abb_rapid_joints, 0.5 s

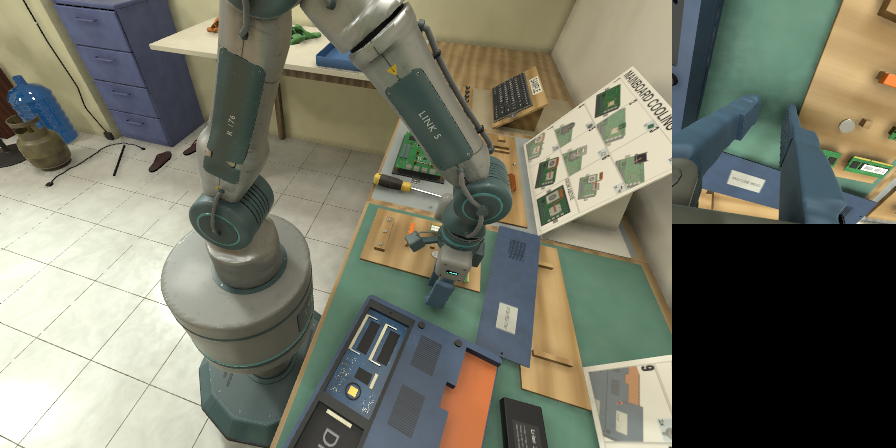R joints 5 13 124 1 42 4, 445 -33 832, 0 2 -100, 18 98 2, 30. Torso joints 19. Base. Camera 291 -409 1360, -10 69 -72, 99 16 2
MoveAbsJ [5.0,13.3,124.2,1.4,42.3,4.3], vmax, fine, tool0;
g_MoveTo 30.2;
Set_torso [18.5];
Set_base [0.0,0.0,0.0];

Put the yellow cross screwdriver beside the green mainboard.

MoveAbsJ [3.1,13.1,125.0,2.1,41.7,5.1], vmax, fine, tool0;
Set_base [0.0,0.1,0.0];
